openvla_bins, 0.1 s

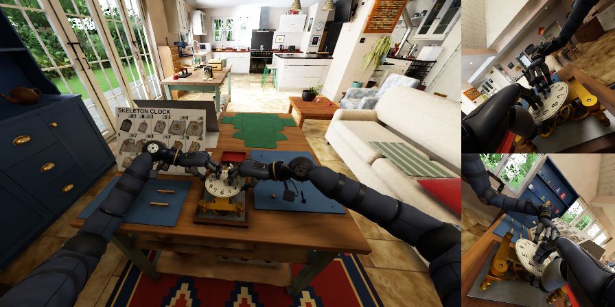R 21 112 550, -48 60 64, -82 -56 -9, 28, tips 15 24 125, 23 67 126, 6 68 125, -10 40 66, -21 39 60. L -68 90 578, 51 68 53, -86 41 29, 30, tips 15 -23 125, 24 -68 125, 6 -69 125, -10 -41 66, -22 -39 60. Base. Camera 513, 0 -80 -60

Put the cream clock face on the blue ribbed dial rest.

128 124 125 128 128 128 35 128 128 128 128 128 128 128 128 128 128 128 128 128 128 128 128 124 125 128 128 128 71 128 128 128 128 128 128 128 128 128 128 128 128 128 128 128 128 128 128
